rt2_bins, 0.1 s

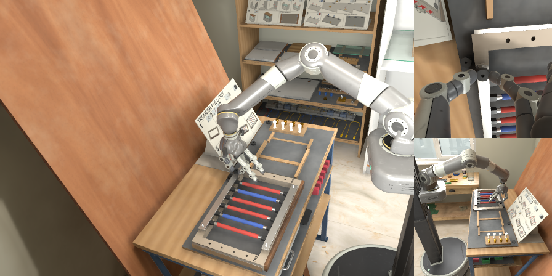R 688 -54 948, -4 1 -100, -93 35 4, 19, tips 0 -23 175, 30 115 165, 0 20 177, -30 115 165. Base. Camera 372 1226 2060, 26 -78 -58, -97 -23 -12

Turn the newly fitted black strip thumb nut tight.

0 128 128 128 128 128 87 248 128 128 128 128 126 129 128 128 128 128 126 129 128 128 128
